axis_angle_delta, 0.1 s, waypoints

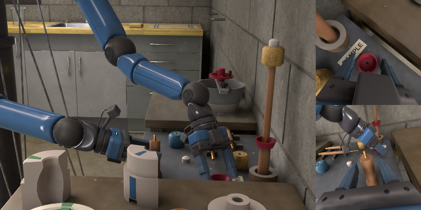R 502 -126 833, 85 44 -28, 46 -89 0, 54. L 670 -98 781, 42 -39 -82, -68 -73 0, 69. Base. Camera 850 -1054 1244, -33 90 -28, 94 35 1

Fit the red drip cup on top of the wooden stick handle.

right position: 0.0 0.0 0.0; rotation: 0.19 -0.97 0.17 0.4; gripper: 1.4
left position: 0.1 0.1 0.0; rotation: 0.02 0.07 -1.00 0.2; gripper: 4.8
base: 0.0 0.0 0.0
